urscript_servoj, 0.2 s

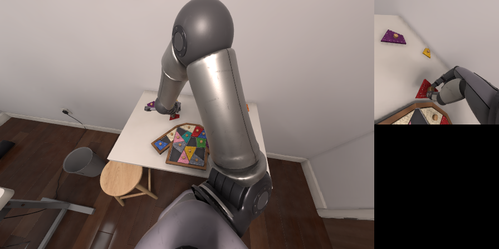R joints 144 9 -1 120 84 34 -42, 469 -263 91, 1 0 -100, 54 -84 1, 3, tips 13 27 105, 13 49 106, 5 37 56, -9 35 50. Torso joints 720. Base. Head -40 55. Camera 106 -47 602, 43 -36 -82, -64 -77 0
servoj([2.5134, 0.1563, -0.0121, 2.0869, 1.4739, 0.5992, -0.7298])
rq_move(244)
set_thumb([0.013, 0.027, 0.105])
set_index([0.013, 0.049, 0.106])
set_middle([0.005, 0.037, 0.056])
set_ring([-0.009, 0.035, 0.050])
set_torso([0.720])
set_base([0.000, 0.000, 0.0000])
set_head([-0.6990, 0.9673])

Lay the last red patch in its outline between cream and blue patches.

servoj([2.4683, 0.0531, 0.1781, 2.0519, 1.9194, 0.8690, -0.5881])
rq_move(255)
set_thumb([0.014, 0.035, 0.103])
set_index([0.014, 0.041, 0.103])
set_base([0.000, 0.000, 0.0004])
set_head([-0.6968, 0.9668])
